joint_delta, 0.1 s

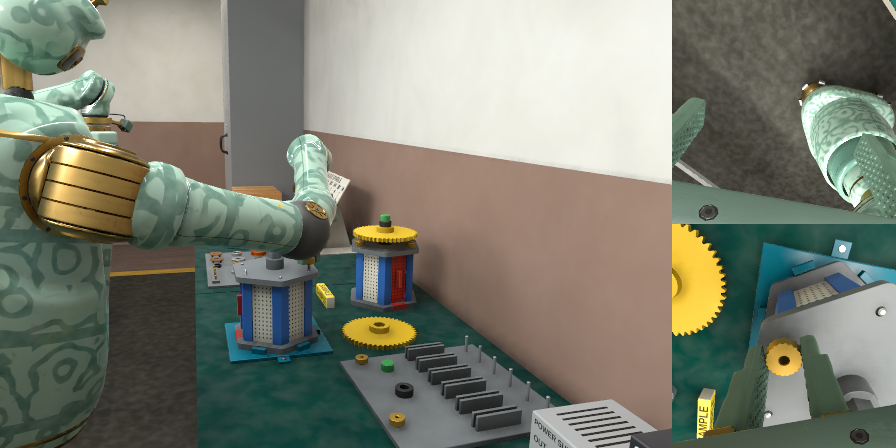R joints 81 8 -53 67 115 -146 -155, 592 -80 194, 0 0 -100, -99 17 0, 25. L joints 149 80 -117 118 156 -134 87, 382 399 322, 0 1 -100, 0 -100 -1, 110. Torso joints 270. Base. Camera -184 -834 487, 74 65 -20, 66 -75 1

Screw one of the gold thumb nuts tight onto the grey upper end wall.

R488498505499481508490475 B500500500
